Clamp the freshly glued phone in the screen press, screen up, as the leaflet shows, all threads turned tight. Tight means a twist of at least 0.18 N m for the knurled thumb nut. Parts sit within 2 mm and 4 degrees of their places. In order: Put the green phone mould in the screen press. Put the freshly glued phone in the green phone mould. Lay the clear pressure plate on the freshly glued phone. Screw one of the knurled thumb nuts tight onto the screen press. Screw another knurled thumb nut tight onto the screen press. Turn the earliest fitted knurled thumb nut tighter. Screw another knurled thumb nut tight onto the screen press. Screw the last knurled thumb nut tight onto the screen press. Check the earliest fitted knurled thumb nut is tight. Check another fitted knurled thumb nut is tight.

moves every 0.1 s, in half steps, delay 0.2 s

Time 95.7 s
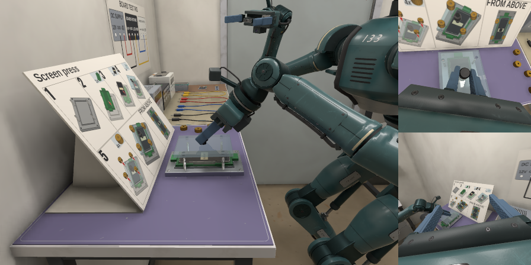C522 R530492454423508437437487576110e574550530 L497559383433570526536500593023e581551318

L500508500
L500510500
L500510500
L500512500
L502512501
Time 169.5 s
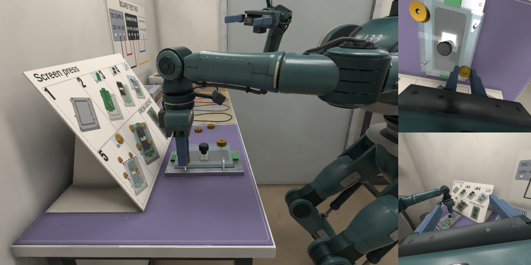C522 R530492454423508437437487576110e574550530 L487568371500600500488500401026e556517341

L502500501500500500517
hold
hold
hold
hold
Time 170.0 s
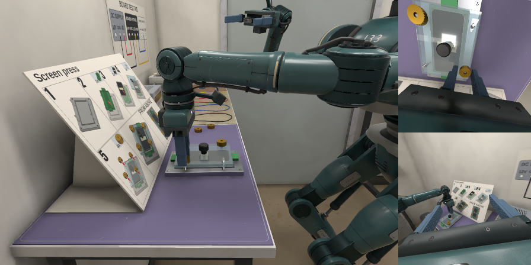C522 R530492454423508437437487576110e574550530 L487568372500600500487500401042e556517341

L500500500
L500496500
L500490500500498500500
L503484504500484500500
L507478508500460500500e504482495
L512476512500432500500
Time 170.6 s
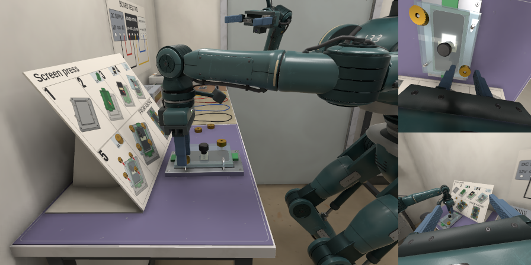C522 R530492454423508437437487576110e574550530 L487566372500600500492500400042e556516341

L516478514500408500500
L518480518501392498500
L520482518499386497500
L522482519499386497500
L522484519498386499500
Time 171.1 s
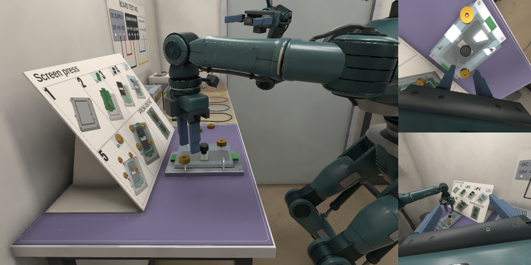C522 R530492454423508437437487576110e574550530 L492560376500600500568500427042e557513339

L520482518500384500500
L520482518500384500500
L520484518499384497500
L519490520499384497500
L521496521498384499500
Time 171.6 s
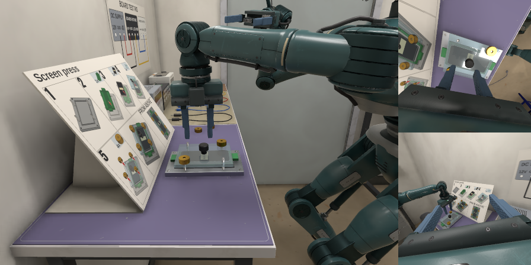C522 R530492454423508437437487576110e574550530 L497556381500600500597500522042e558511337

L522504519500384500500
L520510518500386500500
L520514518499384497500
L520514518499384497500e501496498
L520514518498384499500
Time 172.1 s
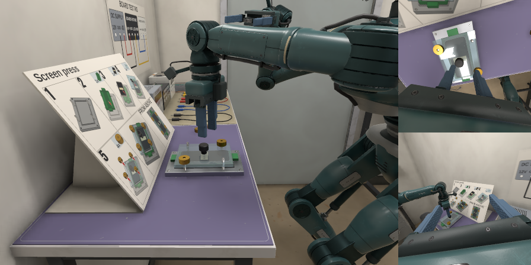C522 R530492454423508437437487576110e574550530 L503557386500600500529500596042e559511336

L520512518500384500500
L520514518500386500500
L520514518498388499500
L520518518498394499500
L515524516501412498500
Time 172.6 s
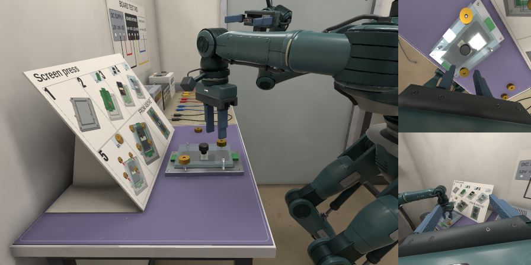C522 R530492454423508437437487576110e574550530 L508561391500600500432500574042e559510335

L509530509501440498500
L505528504500466500500
L504520502
L502510501
L500504500500500500500
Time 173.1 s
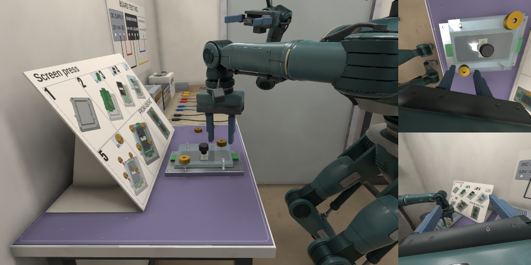C522 R530492454423508437437487576110e574550530 L511567393500600500406500533042e559513335

hold
hold
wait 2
L500500500500544500471
L500498500500586500500
L500500500500606500500e499498502
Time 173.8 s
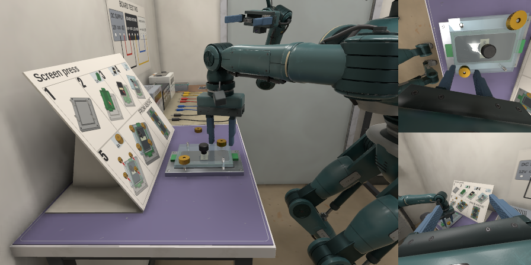C522 R530492454423508437437487576110e574550530 L511568393500600500410500544041e559513335

L500500500502606501500
L499500502502606501500
L499500502502606501500
L499500502502608501500
L499500502502608501500
